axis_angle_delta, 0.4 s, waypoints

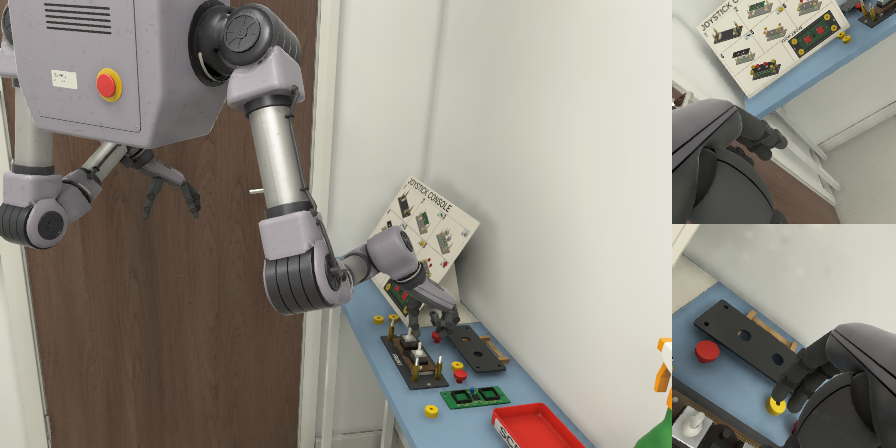R 323 -469 887, 0 -1 -100, 60 -80 1, 36, tips 15 21 124, 23 73 125, 5 72 125, -11 40 66, -27 37 60. L 320 190 1018, 0 0 -100, -70 72 0, 96, tips 15 12 123, 26 -105 124, 5 -106 125, -16 -106 122, -40 -102 103. Base. Camera -721 -684 1484, 87 37 -34, 41 -91 6

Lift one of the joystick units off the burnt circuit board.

right position: -1.6 1.2 -3.1; rotation: -0.97 -0.09 0.23 0.6; gripper: 3.7; thumb: 0.0 -0.1 0.0; index: 0.0 0.1 0.0; middle: 0.0 0.0 0.0; ring: 0.0 0.0 0.0; little: 0.0 0.0 0.0
left position: 0.0 0.0 0.0
base: 0.0 0.0 0.0
